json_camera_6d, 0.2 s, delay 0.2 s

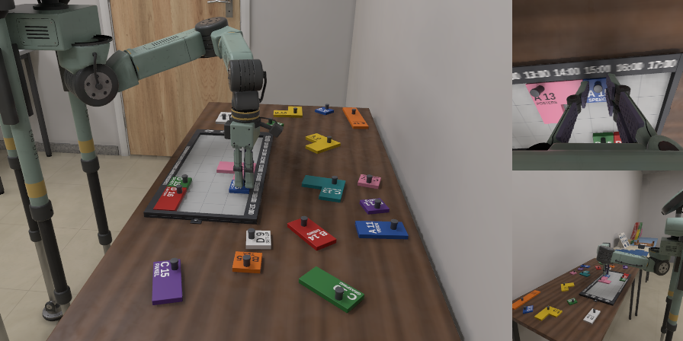R -24 15 1046, 0 90 44, -19 43 -88, 28. Base. Camera 517, 1 -90 -44
{"arm": {"position": [-0.024, 0.015, 1.046], "rotation": [0.981, 0.089, -0.170, -0.192, 0.434, -0.880], "gripper": 0.028}, "base": [0.000, 0.000, 0.000]}

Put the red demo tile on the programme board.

{"arm": {"position": [-0.025, 0.008, 1.043], "rotation": [0.981, 0.089, -0.170, -0.192, 0.434, -0.880], "gripper": 0.028}, "base": [0.000, 0.000, 0.000]}
